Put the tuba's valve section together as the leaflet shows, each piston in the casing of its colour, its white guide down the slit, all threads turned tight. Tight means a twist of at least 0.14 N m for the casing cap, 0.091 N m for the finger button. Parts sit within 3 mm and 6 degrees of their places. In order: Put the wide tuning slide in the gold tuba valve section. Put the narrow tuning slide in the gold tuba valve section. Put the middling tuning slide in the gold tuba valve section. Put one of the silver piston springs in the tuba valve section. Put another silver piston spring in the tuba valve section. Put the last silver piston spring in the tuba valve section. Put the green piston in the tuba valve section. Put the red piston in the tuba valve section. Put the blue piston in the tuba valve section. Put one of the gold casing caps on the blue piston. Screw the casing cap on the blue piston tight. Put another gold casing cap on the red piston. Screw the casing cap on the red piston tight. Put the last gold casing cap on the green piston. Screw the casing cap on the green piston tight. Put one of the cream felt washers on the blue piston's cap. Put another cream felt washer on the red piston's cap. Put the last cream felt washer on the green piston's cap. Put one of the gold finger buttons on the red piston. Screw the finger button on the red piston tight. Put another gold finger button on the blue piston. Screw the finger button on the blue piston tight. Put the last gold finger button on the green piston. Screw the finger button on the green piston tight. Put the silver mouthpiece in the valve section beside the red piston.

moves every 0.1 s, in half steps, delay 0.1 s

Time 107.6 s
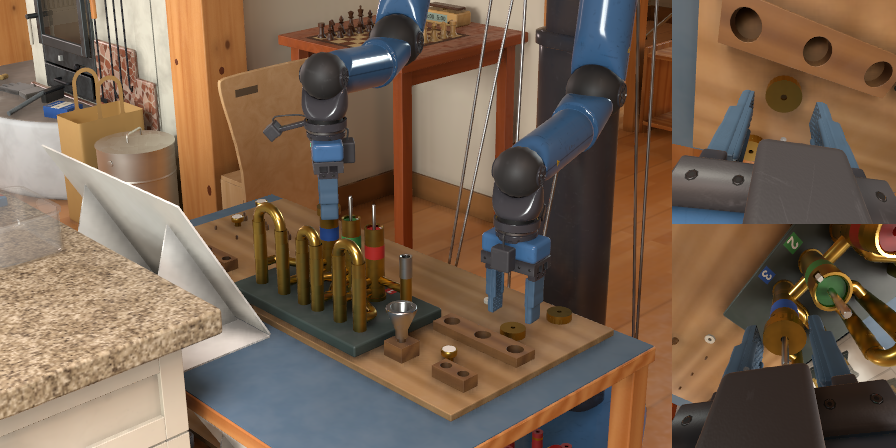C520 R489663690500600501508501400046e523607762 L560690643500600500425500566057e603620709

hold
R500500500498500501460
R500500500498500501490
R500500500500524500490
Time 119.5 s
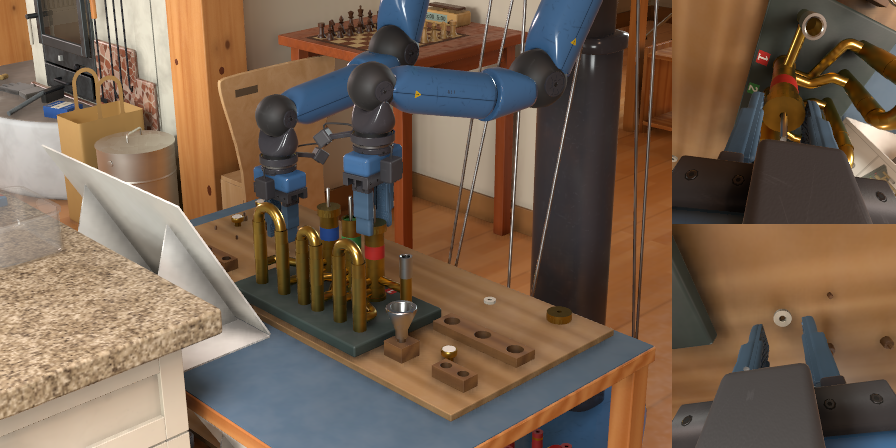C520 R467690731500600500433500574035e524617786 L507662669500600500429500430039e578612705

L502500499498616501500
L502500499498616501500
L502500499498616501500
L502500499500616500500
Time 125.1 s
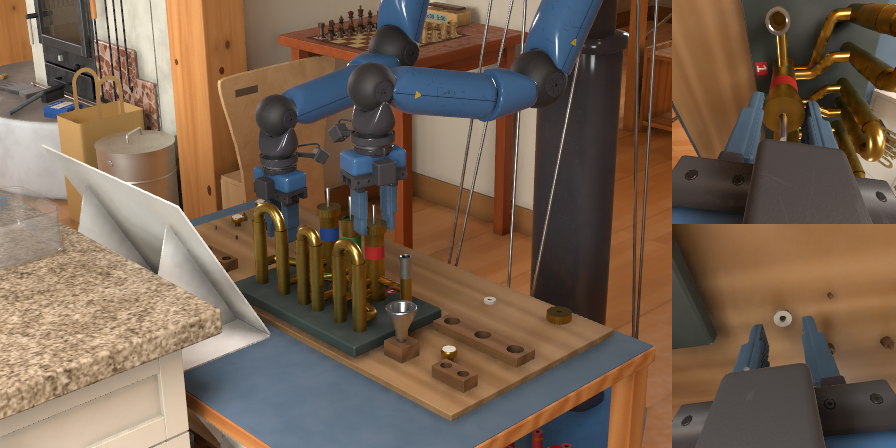C520 R467690731500600500433500574035e524617786 L507663668500600500407500464039e578612705

L500500500500606500500
L500500500500606500500
L502498499500606500500
L502498499500606500500
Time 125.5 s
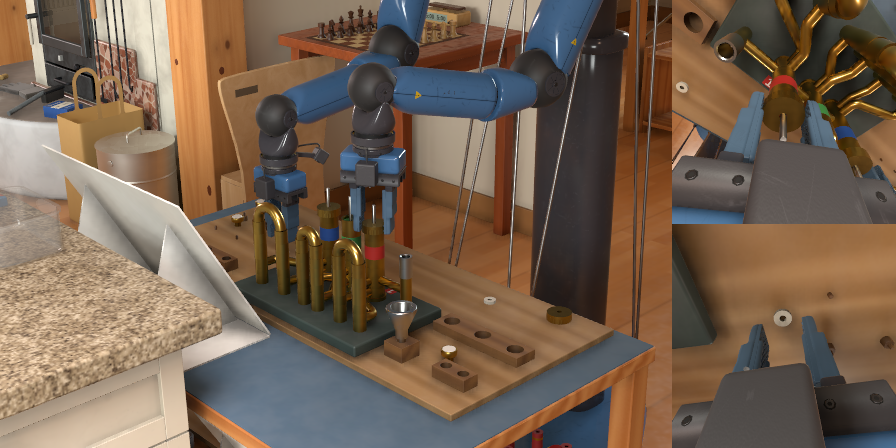C520 R468690731500600500433500574035e524617786 L507663668500600500409500542039e578612705

L503498501498606501500
L502498499498608501500
L502498499500608500500
L502498499499606498500
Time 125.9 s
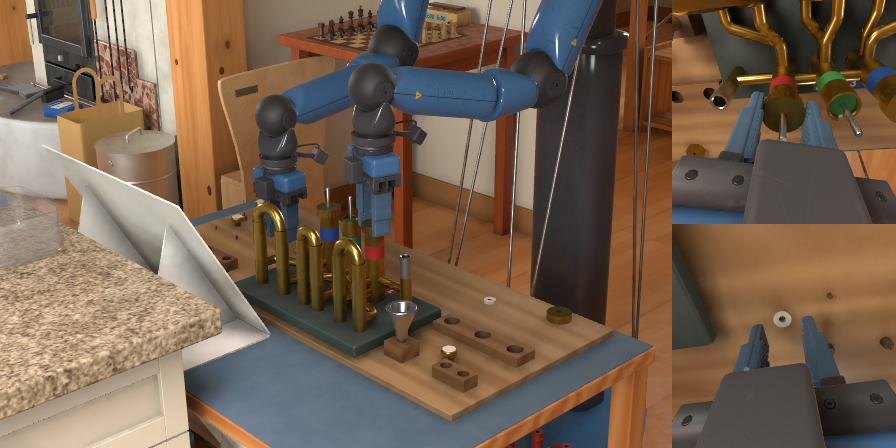C520 R467691731500600500433500574035e524617786 L507663668499600500469500595039e578613705

L502498499497606499500
L502500499498606501500
L502500499498606501500
L502498499497606499500
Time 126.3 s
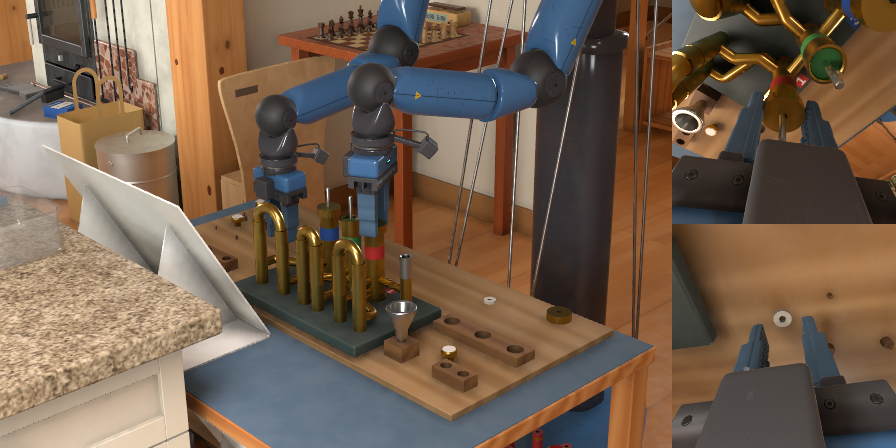C520 R467691731500600500433500574035e524617786 L507663669500600501548500588039e578612705

L502498499497606499500
L502498499498606501500
L502498499498606501500
L502500499498608501500
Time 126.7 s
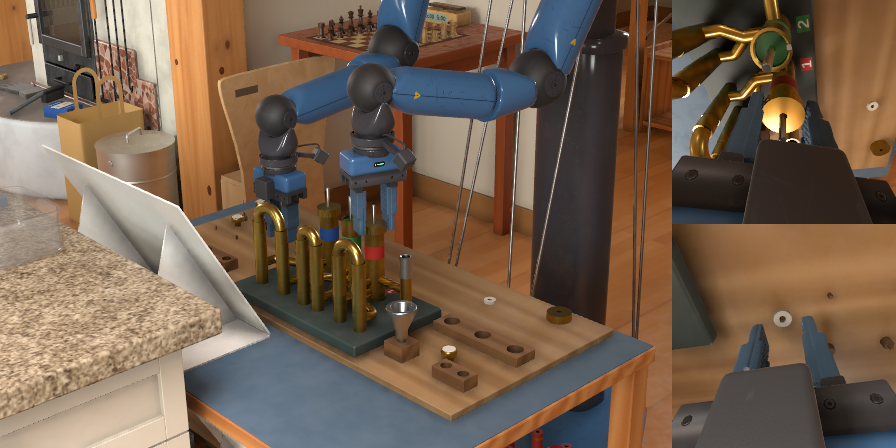C520 R467691731500600500433500574035e524617786 L507663669500600501597500525039e578612705

L502500499498606501500
L502498499499606503500
L502498499499600503500
L502498499501562502500
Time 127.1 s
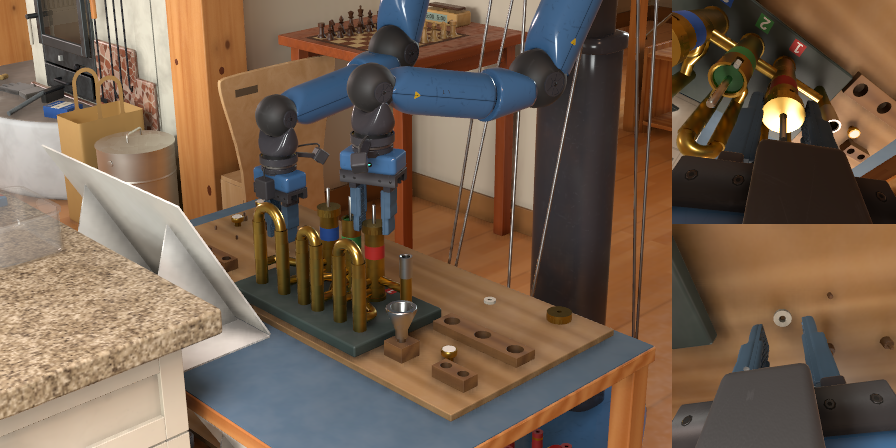C520 R467691731500600500433500574035e524617786 L507663669500600500584500446039e578612705

hold
hold
L500498500500500500500
hold
hold
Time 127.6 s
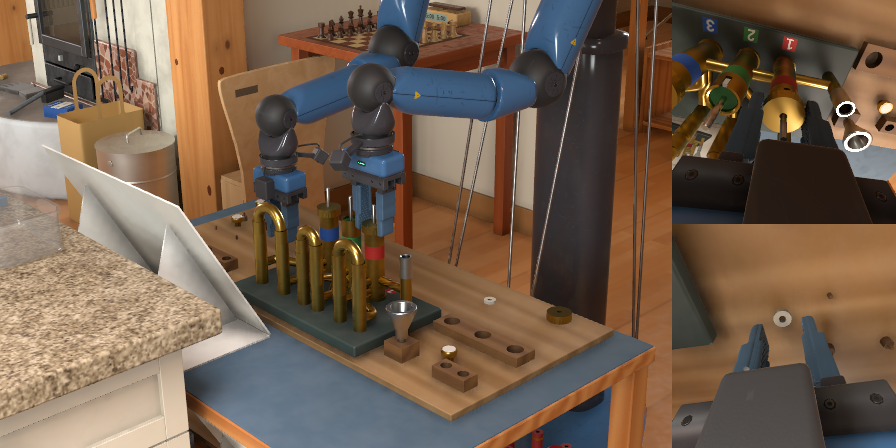C520 R467691731500600500433500574035e524617786 L508663669500600500566500425039e578612705

hold
hold
L502498499
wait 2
L502496499499500503510
L502496499499500503508
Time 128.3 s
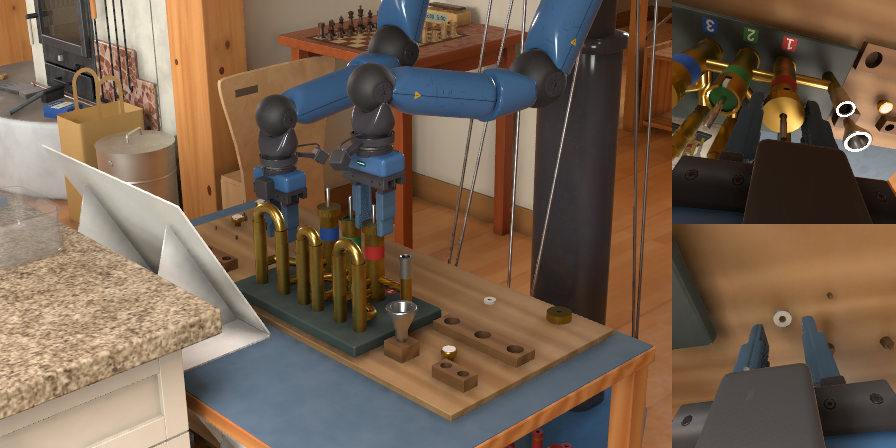C520 R467691731500600500433500574035e524617786 L508663669500600500566500425039e578612705

L502496499500500500500
hold
hold
hold
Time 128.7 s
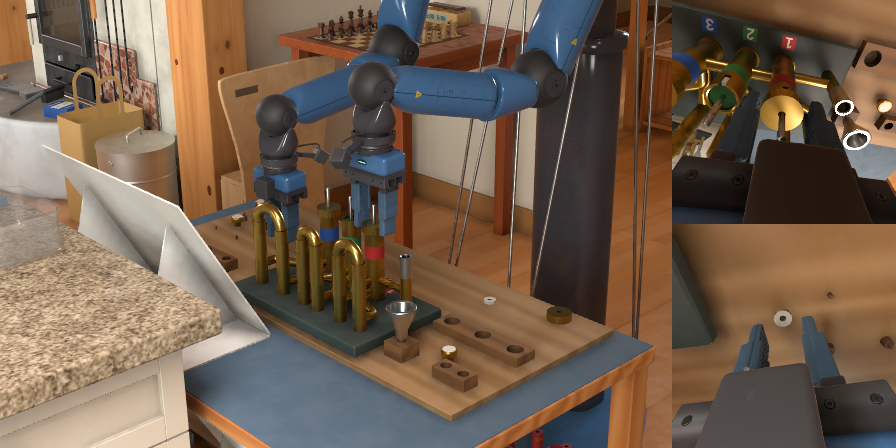C520 R468690731500600500433500574035e524617786 L508662668500600500566500425047e578612705

L498500501500474500500
L498500501500432500500
L500500500500404500500
L501500502500394500500
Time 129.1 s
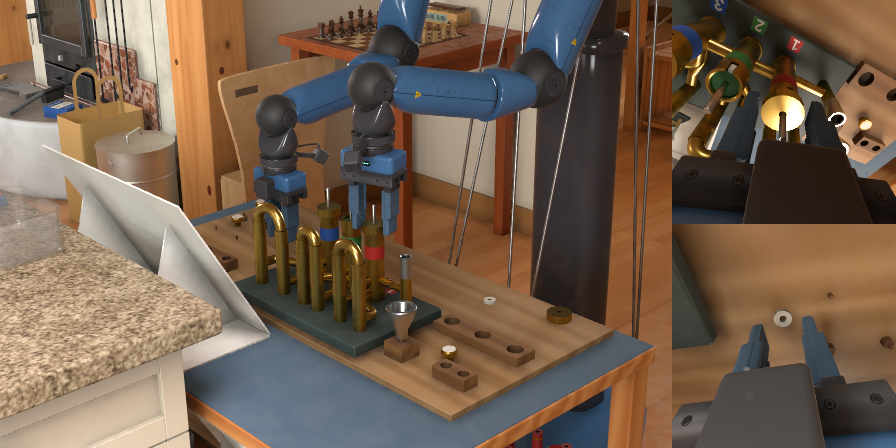C520 R467691731500600500433500574035e524617786 L508662668500600500588500452047e578612705

L501500502501394502500
L500500500501394502500
L500500500502394499500
L500498500502394499500
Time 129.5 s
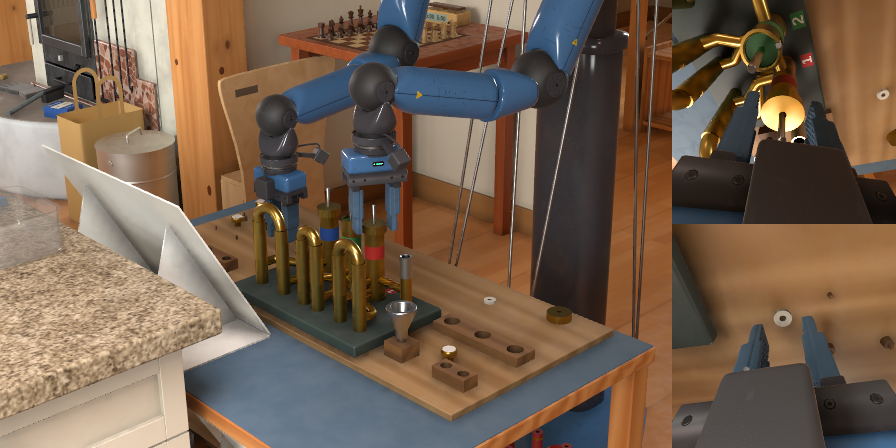C520 R468690731500600500433500574035e524617786 L508663668499600500595501532047e578613706

L500498500500394500500
L500500500500394500500
L501500502500394500500
L501498502500394500500
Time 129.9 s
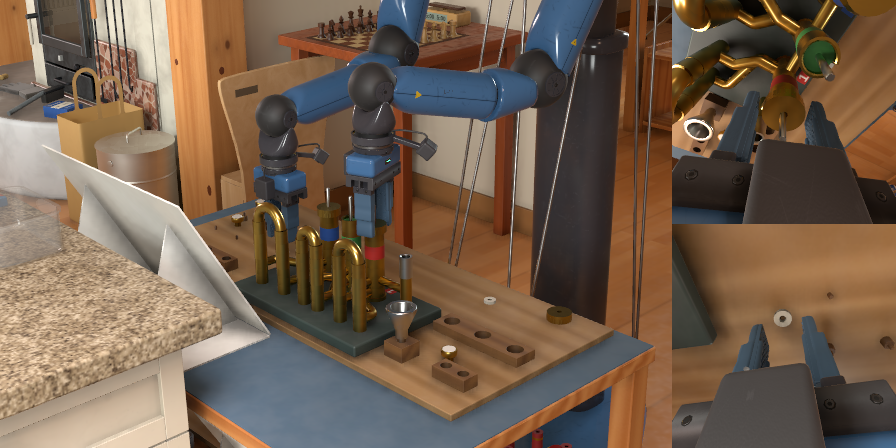C520 R467691731500600500433500574035e524617786 L508663668500600500542500591047e578612706

L500500500500394500500
L500500500501392502500
L500500500503392501500
L500500500502394499500
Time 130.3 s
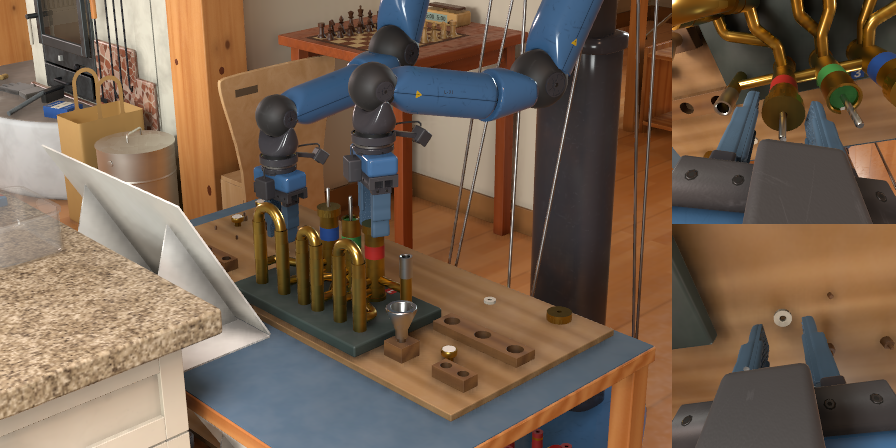C520 R467690731500600500433500574035e524617786 L508663669499600500462500593047e578613706

L500498500500394500500
L500498500500394500500
L500500500500394500500
L500500500500394500500
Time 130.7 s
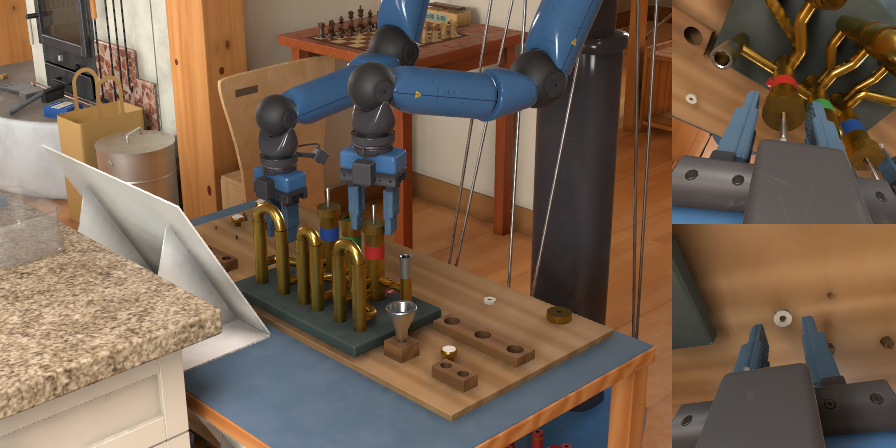C520 R468690731500600500433500574035e524617786 L507662668500600500407500536047e578612705

L501500502501394502500
L501498502501394502500
L502498499500418500460
L500500500500462500460
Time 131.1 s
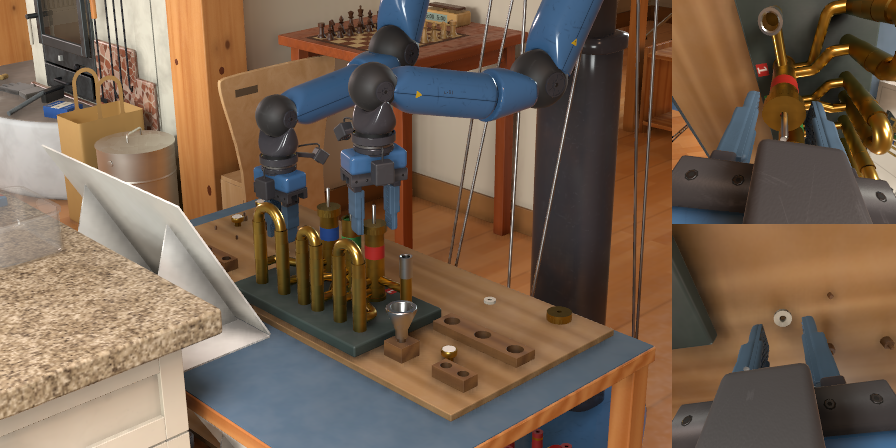C520 R467690731500600500433500574035e524617786 L508662669500600500409500459047e578613706

L500500500500490500460
hold
L500500500500502500490
L500500500500502500490
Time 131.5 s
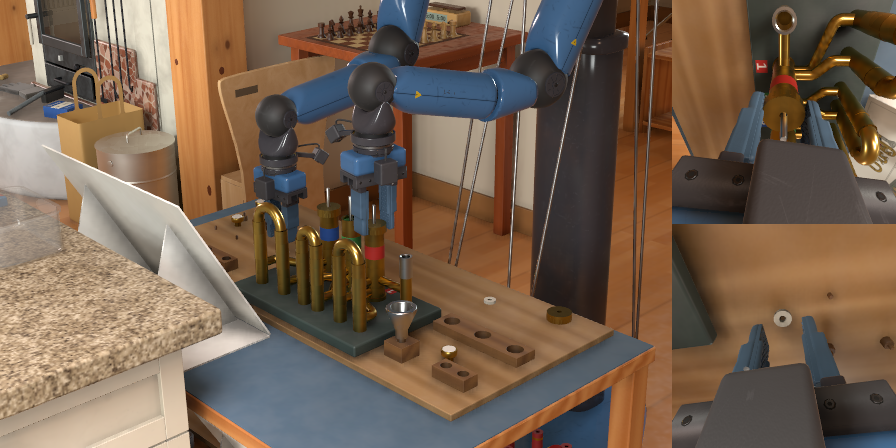C520 R467691731500600500433500574035e524617786 L507663668500600500413500450039e578612706

L500500500500524500490
L500500500500568500500
L501500502500598500500
L501500502500606500500
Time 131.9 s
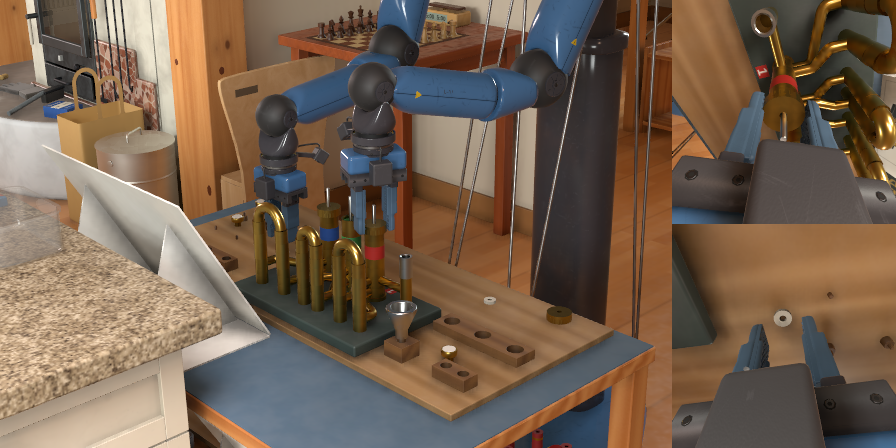C520 R468690731500600500433500574035e524617786 L507663668500600500402500483039e578612705

L503500501500606500500
L503500501500606500500
L503500501498606501500
L501500502498606501500
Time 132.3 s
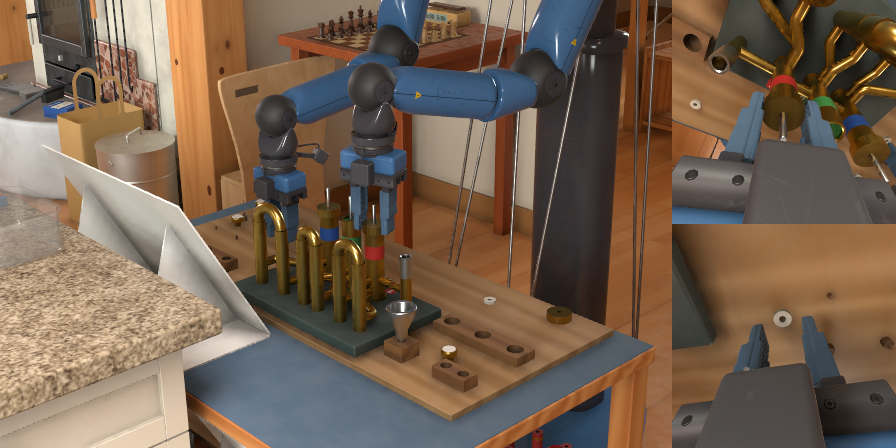C520 R467691731500600500433500574035e524617786 L507663668500600500420499560039e578612705

L503500501499606498500
L503500501499606498500
L503500501497606499500
L502500499497606499500
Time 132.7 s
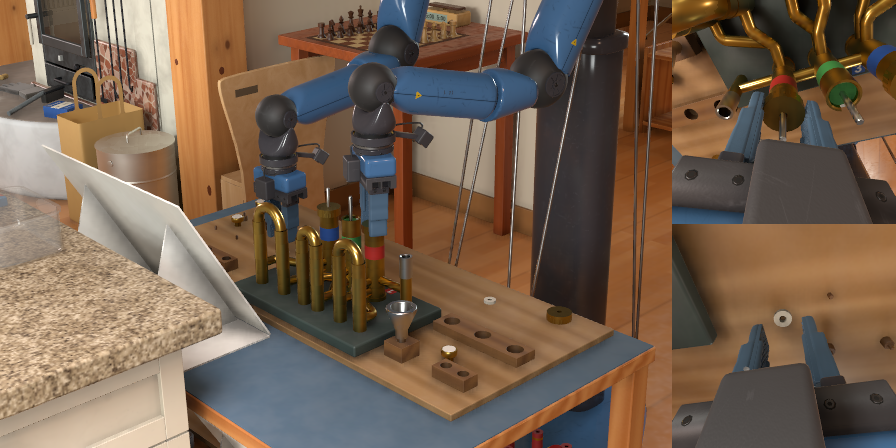C520 R467691731500600500433500574035e524617786 L507663668499600501489499599039e578612705

L502500499497608499500
L502500499497606499500
L502500499498606501500
L502500499498608501500
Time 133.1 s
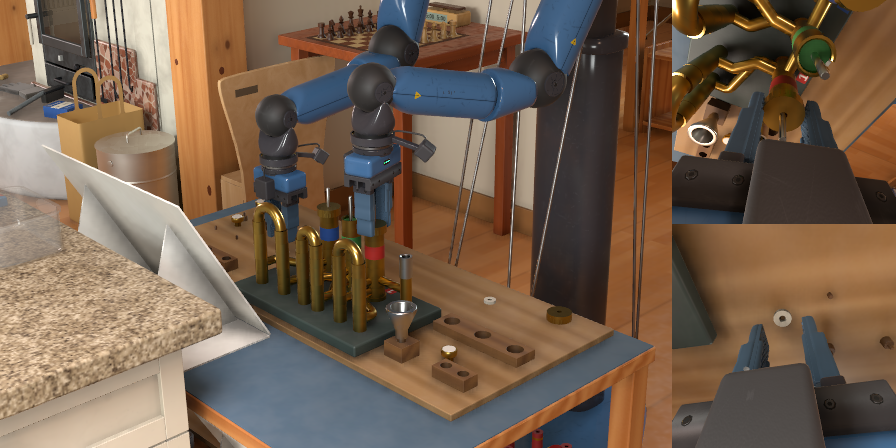C520 R467691731500600500433500574035e524617786 L507663669500600501565499576039e578612705

L502500499498606501500
L502500499498606501500
L502500499497606502500
L502500499499606503500
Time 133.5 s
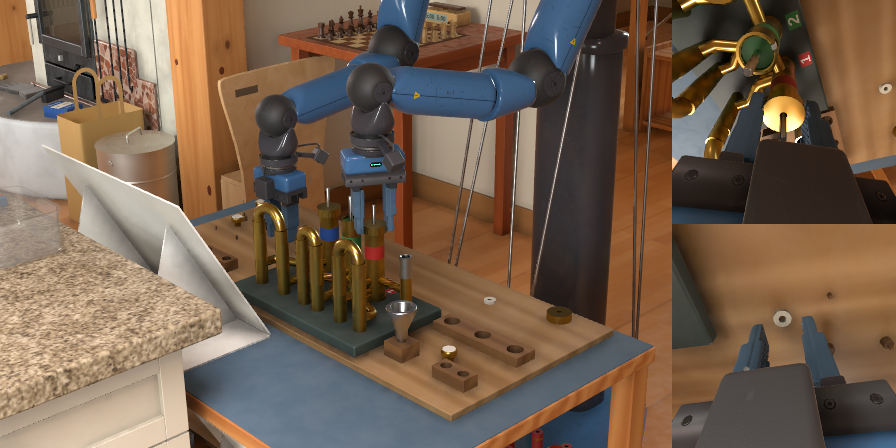C520 R467691731500600500433500574035e524617786 L507663669501600501600499505039e577612705

L502500499499606503500
L502500499499608503500
L500500500499582503500
L500500500501538502500
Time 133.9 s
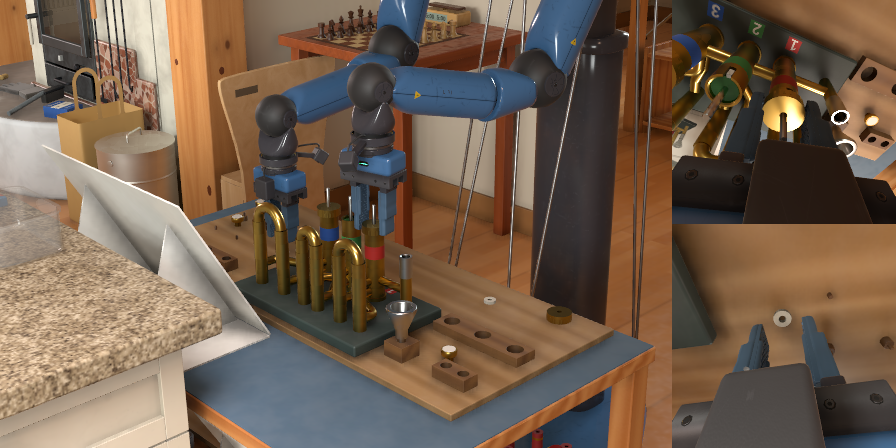C520 R467691731500600500433500574035e524617786 L507663669500600500573500432039e578612705

hold
hold
L502500499500500500510
L502500499500500500508
hold
